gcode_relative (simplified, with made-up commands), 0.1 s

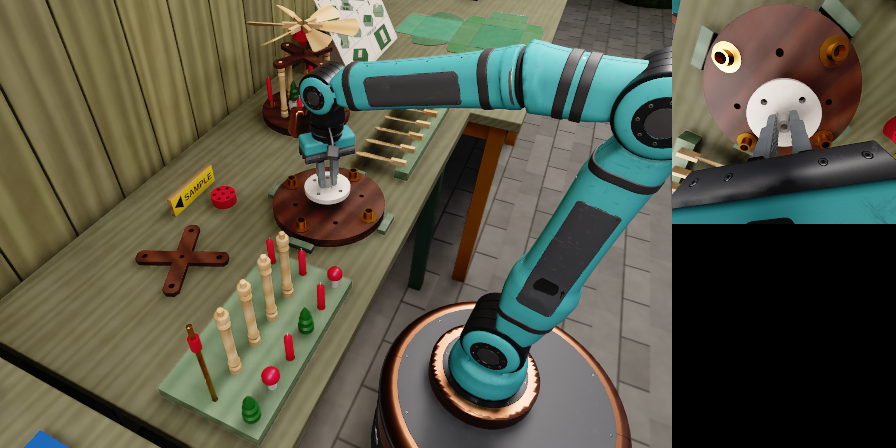R 504 75 78, 0 0 -100, 44 90 0, 17. Camera -76 694 742, 49 -54 -68, -75 -67 0

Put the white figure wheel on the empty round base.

G91 G1 X0.0 Y0.0 Z0.0 A0.0 B0.0 C0.0 S7.2
